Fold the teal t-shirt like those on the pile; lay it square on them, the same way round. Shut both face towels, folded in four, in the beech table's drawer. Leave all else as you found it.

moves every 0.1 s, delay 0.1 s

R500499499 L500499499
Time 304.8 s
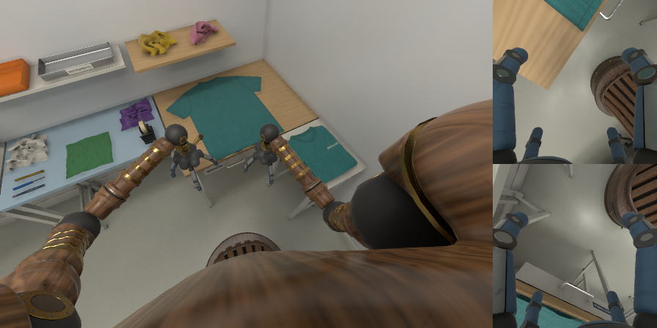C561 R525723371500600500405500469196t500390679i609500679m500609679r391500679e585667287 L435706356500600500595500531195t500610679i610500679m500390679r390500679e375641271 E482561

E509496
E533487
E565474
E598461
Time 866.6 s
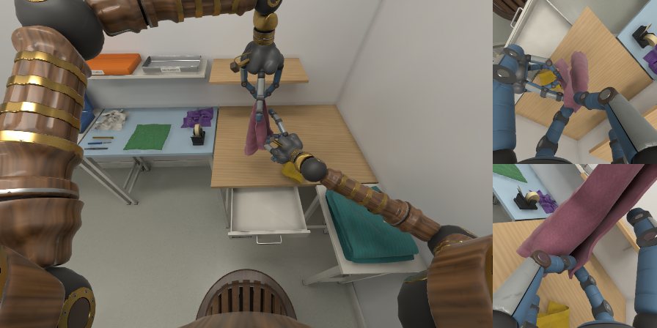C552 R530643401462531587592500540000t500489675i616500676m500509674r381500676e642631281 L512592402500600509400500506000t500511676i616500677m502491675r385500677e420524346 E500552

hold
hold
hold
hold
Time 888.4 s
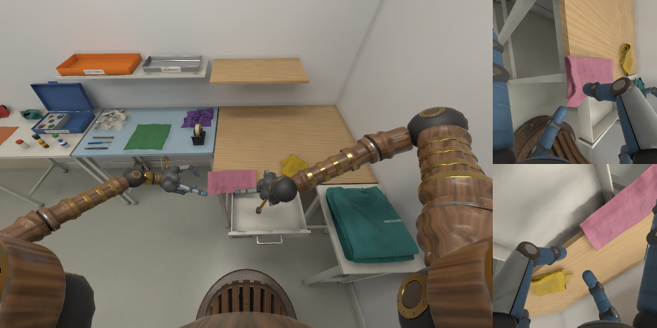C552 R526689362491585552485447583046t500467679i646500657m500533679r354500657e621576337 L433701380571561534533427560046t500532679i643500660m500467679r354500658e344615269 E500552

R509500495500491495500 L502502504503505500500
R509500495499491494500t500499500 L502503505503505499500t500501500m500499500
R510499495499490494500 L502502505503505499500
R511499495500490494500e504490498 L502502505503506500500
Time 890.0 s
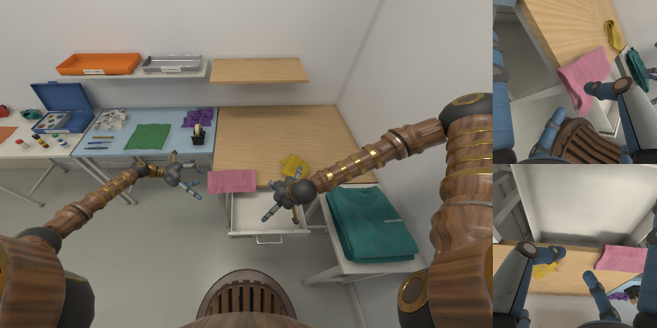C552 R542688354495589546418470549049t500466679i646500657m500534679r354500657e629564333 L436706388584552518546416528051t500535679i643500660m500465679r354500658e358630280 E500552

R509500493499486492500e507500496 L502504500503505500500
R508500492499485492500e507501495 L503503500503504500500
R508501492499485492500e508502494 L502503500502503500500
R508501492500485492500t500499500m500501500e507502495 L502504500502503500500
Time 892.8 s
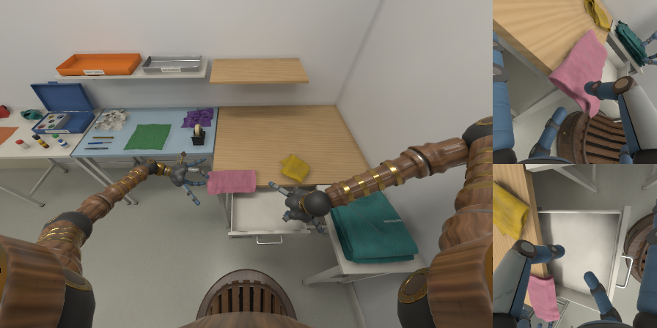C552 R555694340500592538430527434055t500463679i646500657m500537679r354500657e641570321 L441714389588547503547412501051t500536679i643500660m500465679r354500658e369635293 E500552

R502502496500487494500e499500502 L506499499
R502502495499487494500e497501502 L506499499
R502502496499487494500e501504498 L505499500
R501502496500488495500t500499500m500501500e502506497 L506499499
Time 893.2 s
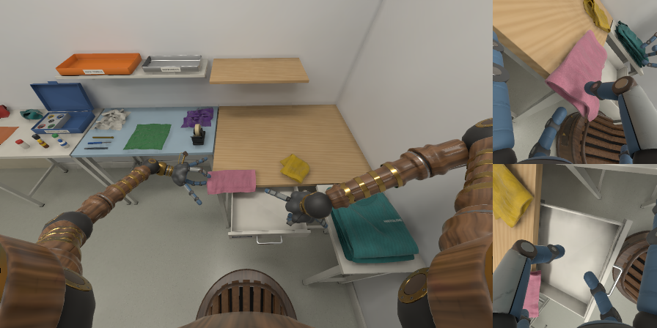C552 R556694338500593538451533420055t500463679i646500657m500537679r354500657e641571321 L444713389588547503547412501051t500536679i643500660m500465679r354500658e369635293 E500552

R501502496500488495500e499502501 L507499499
R502502496500488495500e499502500 L506499499
R501502497500489495500e501505498 L506499499
R501502497500490495500 L506500499
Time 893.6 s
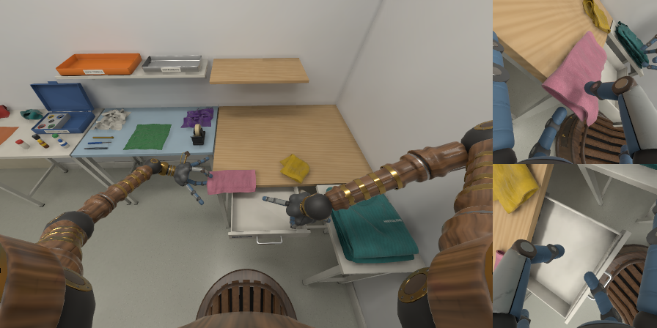C552 R556696337501593537470536412056t500462679i646500657m500538679r354500657e641573320 L446713390588547503547412501051t500536679i643500660m500465679r354500658e370635294 E500552

R501502497500490495500e499502502 L506499499
R501502497500490496500t500499500m500501500e502507496 L505499499
R500501497500490496500e501503499 L505499499
R500501498500491496500e500503500 L505499499
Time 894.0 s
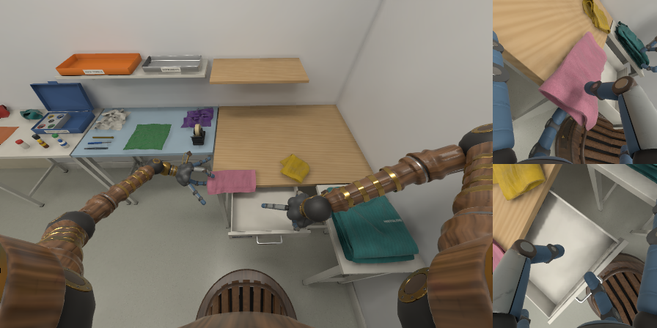C552 R556697336501593537487537408057t500462679i646500657m500538679r354500657e642575320 L449713390588547503547412501051t500536679i643500660m500465679r354500658e370636294 E500552

R500501498500495498500
hold
hold
hold
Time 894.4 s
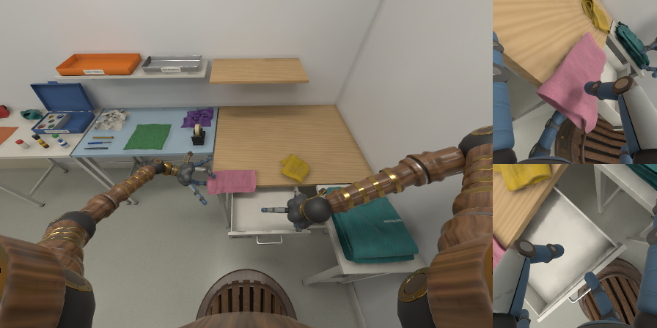C552 R556697335502593537496537407058t500461679i646500657m500539679r354500657e642575319 L450713390588547503547412501051t500536679i643500660m500465679r354500658e371636294 E500552

hold
hold
hold
R499500499
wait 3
L500498499t500499500m500501500
Lt500497500i503500497m500502500
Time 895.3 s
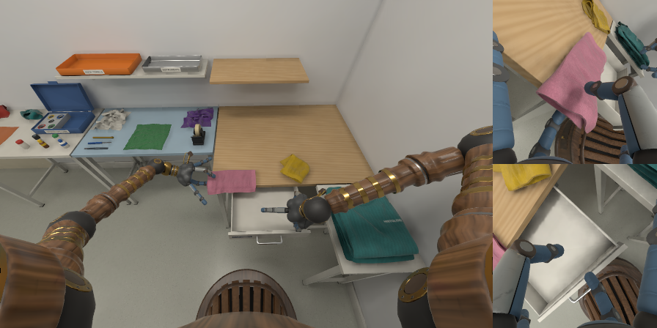C552 R556697335501593537496537407058t500461679i646500657m500539679r354500657e642576320 L450713390588547503547412501051t500536679i643500660m500465679r354500658e371636294 E500552

L499498499t500497499i502500498m500506498r501500501
L499497499t500498500i503500497m500503500r500500499
L499497499500501499500t500498499i503500497m500504498r501500500
L499498499t500494498i500500499m500509497r505500504
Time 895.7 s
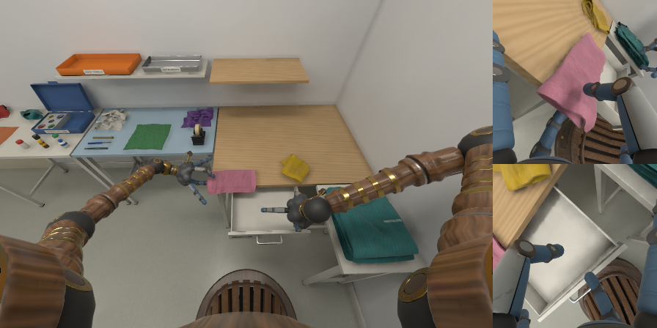C552 R556697335501593537496537407058t500461679i646500657m500539679r354500657e642576320 L449713390588547503547412501045t500533678i643500661m500469678r355500658e370636294 E500552

L500498499t500499500i503500497m501500500r499500499
L500497499t500496499i503500498m500506498r501500501
L500497499t500502502i506500494m500497502r497500498
Lt500499500i505500495m500501500
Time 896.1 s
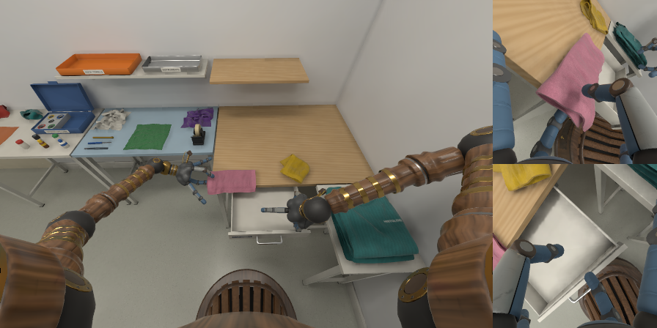C552 R556697335501593537496537407058t500461679i646500657m500539679r354500657e642576320 L449712390589546502546411501036t500529677i642500661m500473677r356500659e370635294 E500552

L500498500t500492496i499500501m500512494r504500503
L500497500t500497500i502500499m500502501r500500499
L500497499r499500499
L500497499t500501503m500496504
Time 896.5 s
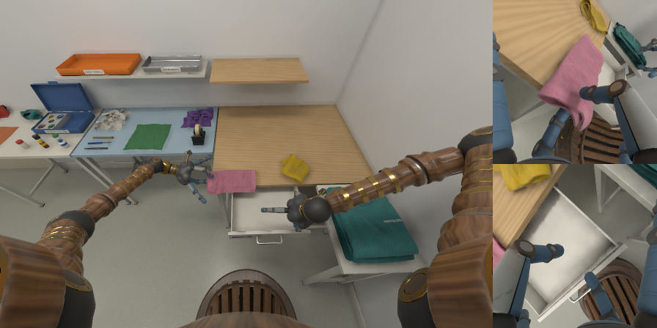C552 R556697335501593537496537407058t500461679i646500657m500539679r354500657e642576320 L449711390589546502546411501027t500525677i645500658m500478676r357500660e370635294 E500552

L501497499t500498502m500501502
L501497499t500496501m500504501
Lt500495500
Lt500493497i500499500m500509496r503500502
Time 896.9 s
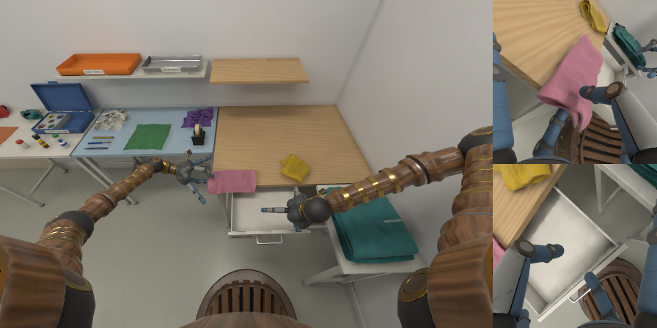C552 R556697335501593537496537407058t500461679i646500657m500539679r354500657e642576320 L449711390589546503546411501027t500524679i645500659m500477679r354500657e370635294 E500552

Lt500497500i501500499m500503500r501500500
Lt500498499m500504498
Lt500493496i499500501m500512494r503500503
Lt500499500i502500498m500499500r498500499
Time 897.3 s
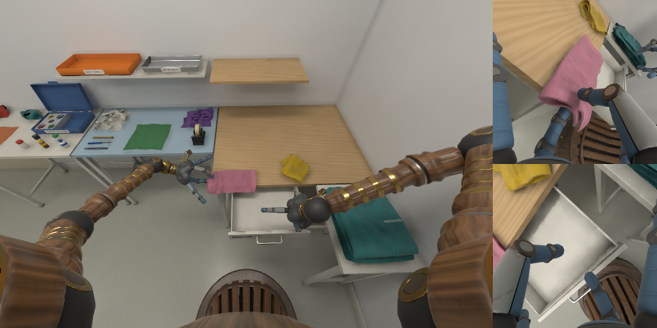C552 R556697335501593537496537407058t500461679i646500657m500539679r354500657e642576320 L449711390589546503546411501017t500519678i644500660m500482678r355500658e370635294 E500552

Lt500495498i500500499m500508496r501500502
Lt500491495i496500503m500513492r508500506
L501499499t500484490i493500506m500523485r508500506
Lt500481487i493500505m500527480r508500506
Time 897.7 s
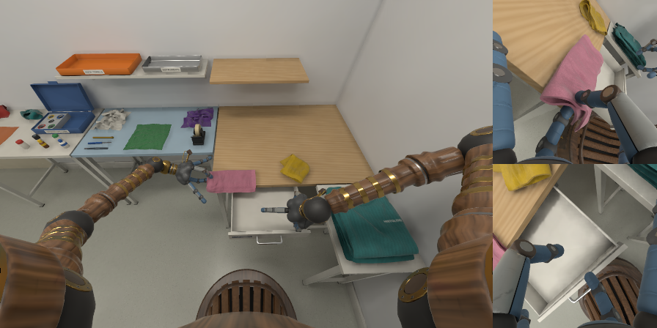C552 R556697335501593537496537407058t500461679i646500657m500539679r354500657e642576320 L449711390589546503546411501004t500513675i638500664m500490674r359500662e370635294 E500552

L501500499t500481487i495500504m500527479r508500506
L500501499i495500503m500527479r508500505
L500501499i494500504r508500505
Lr508500505
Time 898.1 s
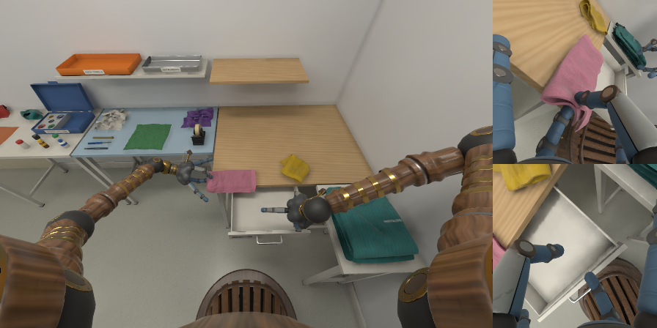C552 R556697335501593537496537407058t500461679i646500657m500539679r354500657e642576320 L450711390589546503546411501002t500512675i631500669m500490674r369500669e370635294 E500552

Li494500503r508500505
Lr509500505
Li496500502r508500504
Li494500503r506500503
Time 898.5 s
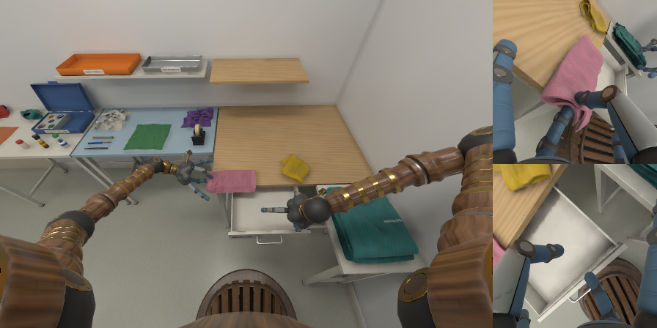C552 R556697335501593537496537407058t500461679i646500657m500539679r354500657e642576320 L450711390589546503546411501002t500512675i624500673m500490674r379500675e370635294 E500552

Li494500503r505500502
hold
Li496500502
Li497500501
Li497500501
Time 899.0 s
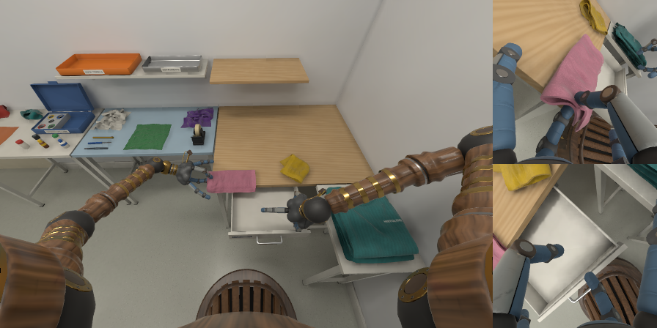C552 R556697335501593537496537407058t500461679i646500657m500539679r354500657e642576320 L450711390589546503546411501002t500512675i617500677m500490674r385500677e370635294 E500552

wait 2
L501495499499500504500
L502491499499500507500
L502488499500500508500
L502488499500500509500
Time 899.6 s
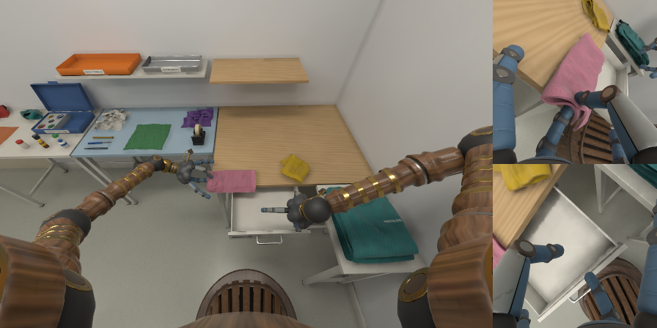C552 R556697335501593537496537407058t500461679i646500657m500539679r354500657e642576320 L450710390586551502551414502002t500512675i615500677m500490674r385500677e368632294 E500552

L502487499500500509500
L503487499500500509500
L504487498500500510500
L505487499499500511500
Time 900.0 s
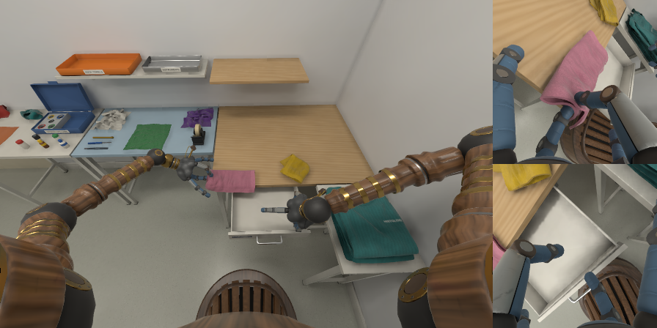C552 R556697335501593537496537407058t500461679i646500657m500539679r354500657e642576320 L450705390578562502562422502002t500512674i615500677m500490674r385500677e362624296 E500552

L505486499499500511500
L506486499500501511500
L506486499500501511500
L508486499500500512500
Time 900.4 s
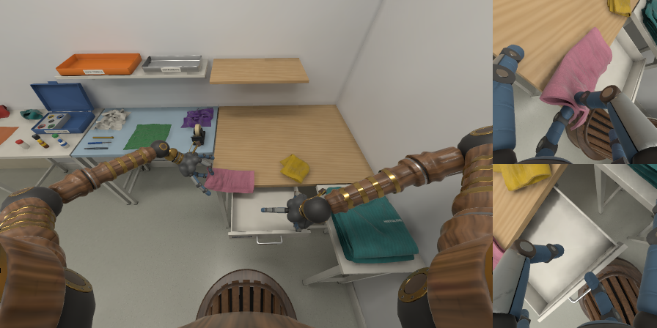C552 R556697335502593537496537407058t500461679i646500657m500539679r354500657e642576320 L452701390568573502573432503002t500512674i615500677m500490674r385500677e358611303 E500552

L509485500500500513500
L511485500500500513500m500528478
L512485500500500512500
L512486499499500513500
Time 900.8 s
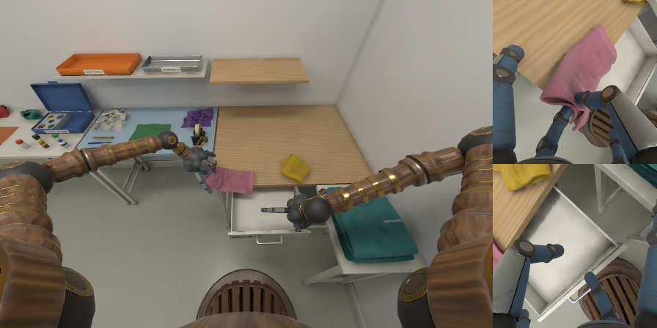C552 R556697335502593537496537407058t500461679i646500657m500539679r354500657e642576320 L456695390552586502586448503002t500512674i615500677m500490674r385500677e358595313 E500552

L513487499499500513500
L515488500500501513500
L517489500500501513500
L520488499500500513500
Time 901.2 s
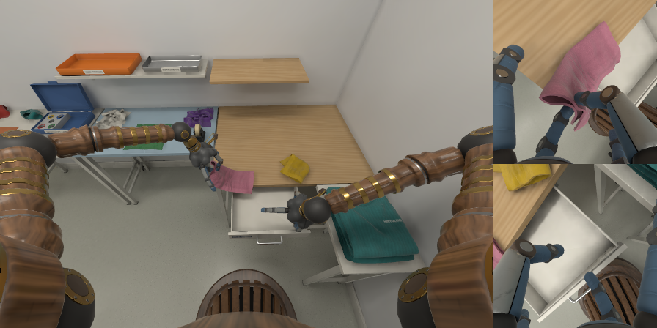C552 R556697335502593537496537407058t500461679i646500657m500539679r354500657e642576320 L461690390534594501594466503002t500512674i615500677m500490674r385500677e366581325 E500552

L521490499499500514500
L522491500499500514500
L522493500500500513500
L522495500500500513500
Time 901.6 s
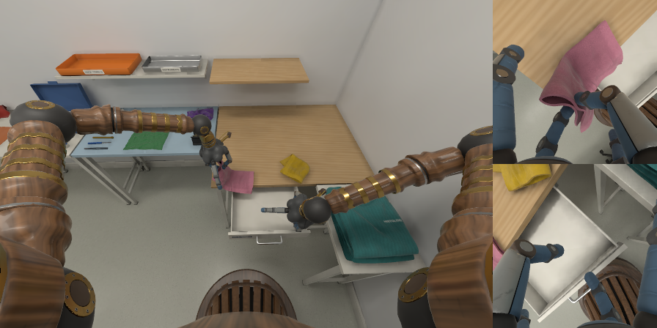C552 R556697335502593537496537407058t500461679i646500657m500539679r354500657e641576319 L469686390514599500599486503002t500511674i615500677m500490674r385500677e380570338 E500552

R500499499 L522497500500500511500
L522499500500500509500
L520501500500500509500
L520502499500501509500
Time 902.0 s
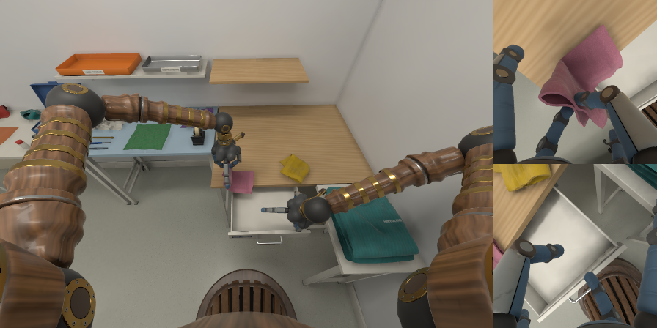C552 R556697335501593537496537407058t500461679i646500657m500539679r354500657e641576319 L478685391498600500600502503002t500511674i615500677m500490675r385500677e397566347 E500552

L520503500500500509500
L520503500500500508500
L518505499500500507500
L516506499500500506500
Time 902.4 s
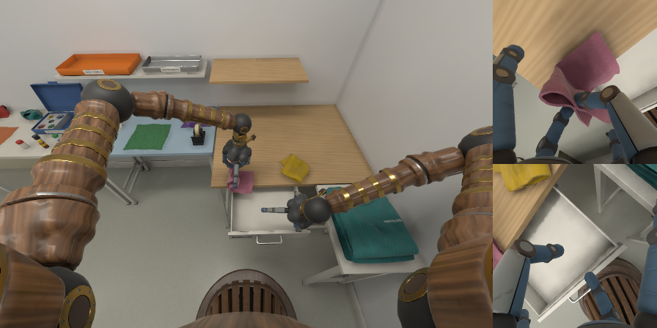C552 R556697335501593537496537407058t500461679i646500657m500539679r354500657e641576319 L486686391485599499599515503002t500511674i615500677m500489675r385500677e414566352 E500552

L515508500500500505500
L514510500501500504500
L513512499501500504500
L512512500500501504500
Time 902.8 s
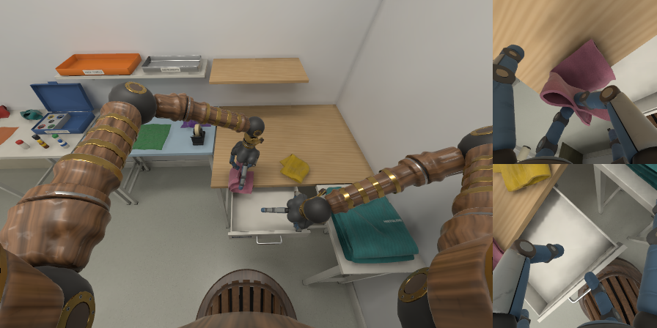C552 R556697335501593537496537407058t500461679i646500657m500539679r354500657e641576319 L493690391477597499597523503002t500511674i615500677m500489675r385500677e427570354 E500552

L510511500500501503500
L508512499501500503500
L507512499
L506511499500500501500
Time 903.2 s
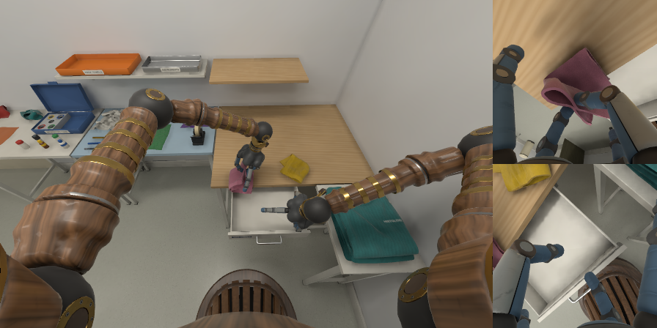C552 R556697335501593537496537407058t500461679i646500657m500539679r354500657e641576319 L498696391471596499596529503002t500511674i615500677m500489675r385500677e436574354 E500552

L505511499500500501500
L505512499
L505511499501500501500
L503510499
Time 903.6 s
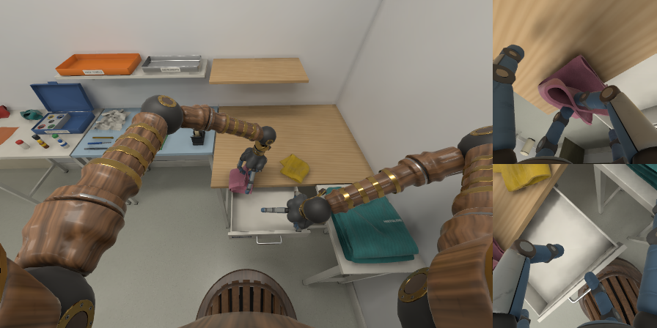C552 R556697335501593537496537407058t500461679i646500657m500539679r354500657e641576319 L500701391470595499595530503002t500511674i615500677m500489675r385500677e442579354 E500552

L501506498
L499501499500500500500
hold
hold
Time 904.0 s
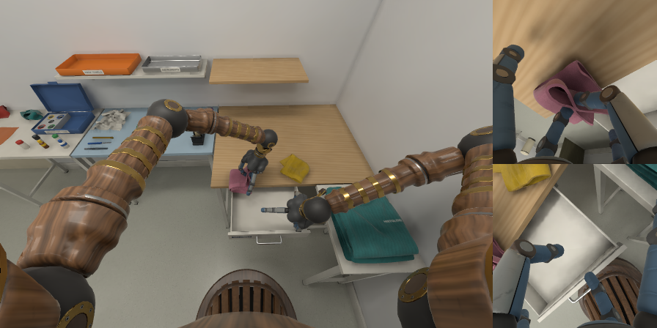C552 R556697335501593537496537407058t500461679i646500657m500539679r354500657e641576319 L502704391469595499595531503002t500511674i615500677m500489675r385500677e444581353 E500552

hold
hold
hold
L498499499
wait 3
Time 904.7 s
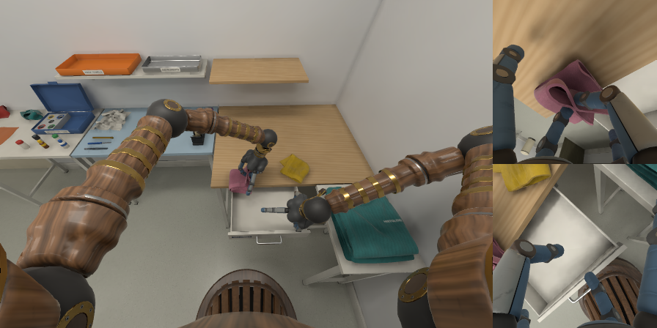C552 R556697335501593537496537407058t500461679i646500657m500539679r354500657e641576319 L501704392469595499595531503002t500511674i615500677m500489675r385500677e444581354 E500552

hold
L500499498500502500500
L500500496500504500500
L499500495500504500500
L499500495500504500500
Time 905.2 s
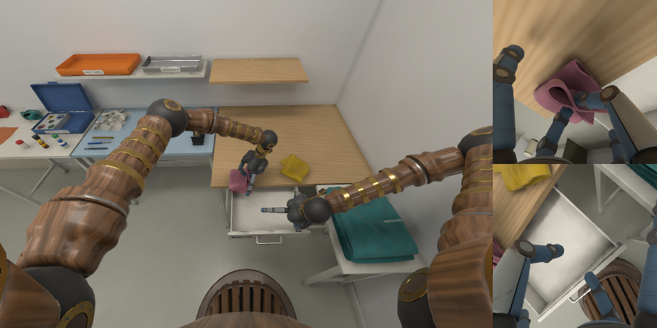C552 R556697335501593537496537407058t500461679i646500657m500539679r354500657e641576319 L502704391469595500595531500002t500511674i615500677m500489675r385500677e444581354 E500552

L499500495500505500500
L499500495500505500500
L499500495500504500500
L499500496500503500500
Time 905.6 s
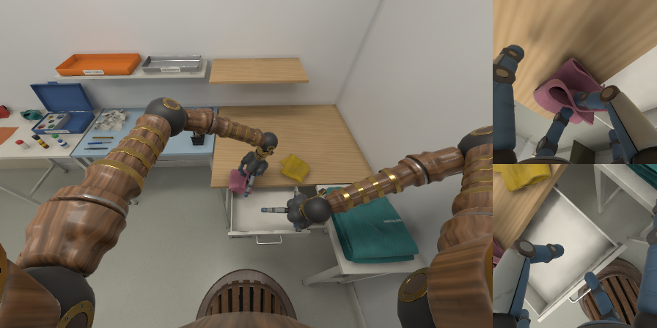C552 R556697335501593537496537407058t500461679i646500657m500539679r354500657e641576319 L501705389469595502595531493002t500511674i615500677m500489675r385500677e443580354 E500552

L499500497
L499500499500501499500
hold
L499499499
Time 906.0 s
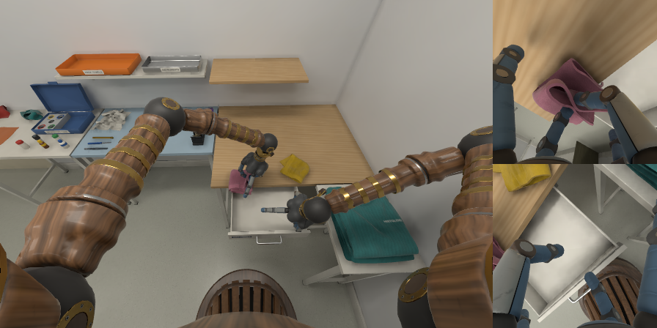C552 R556697335501593537496537407058t500461679i646500657m500539679r354500657e641576319 L501705389469595503595531491002t500511674i615500677m500489675r385500677e442580354 E500552

hold
hold
L500499499
hold
L500498499t500484490m500527480
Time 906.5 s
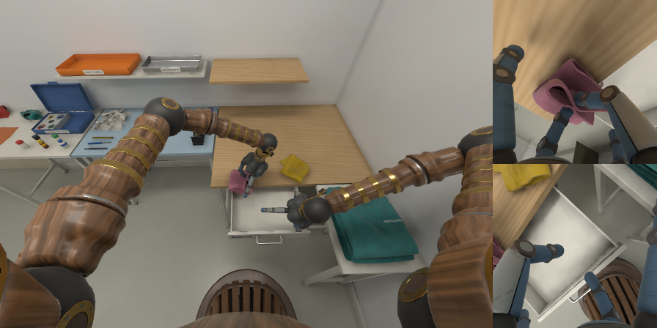C552 R556697335501593537496537407058t500461679i646500657m500539679r354500657e641576319 L502705389470595503595531491002t500511674i615500677m500489675r385500677e442580354 E500552

L501498499t500487492m500524483
Lt500488493m500522485r499500500
L500499498501500501500t500493496i508500496m500516490r492500496
L500499498t500503501i517500491m500501498r483500491
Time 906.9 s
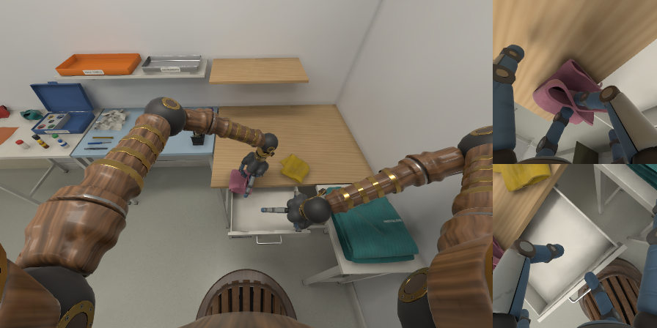C552 R556697335501593537496537407058t500461679i646500657m500539679r354500657e641576319 L502705389470595503595531490003t500511674i615500677m500489675r385500677e443580354 E500552

L501498499t500511504i523500487m500490503r478500487
L501498499t500510505i520500487m501489504r479500486
Lt500514504i515500489m501484504r485500488
L500499499t500505501i507500494m500493502r490500492
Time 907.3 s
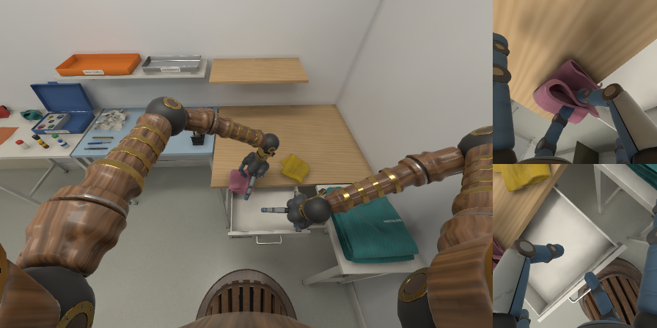C552 R556697335501593537496537407058t500461679i646500657m500539679r354500657e641576319 L503704388469595503594531491017t500520678i638500665m500483677r364500665e444579354 E500552

L500499499t500505500m500493501
L500499498t500501500i505500496m500498500
L500499498t500504500m500495500
L500499499
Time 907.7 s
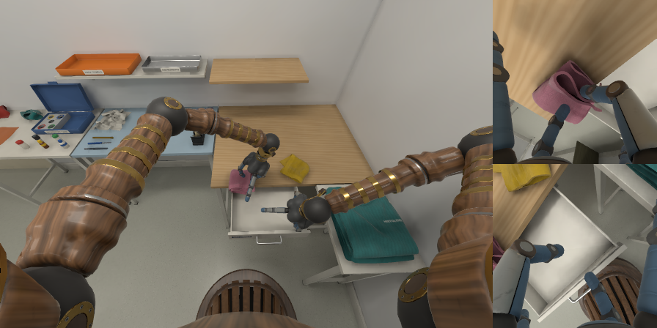C552 R556697335501593537496537407058t500461679i646500657m500539679r354500657e641576319 L503704388469595503594531491034t500527679i643500660m500473679r353500657e444579354 E500552

Li501500499
Lm500499500
hold
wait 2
L505492498500499499500t500501500m500499500
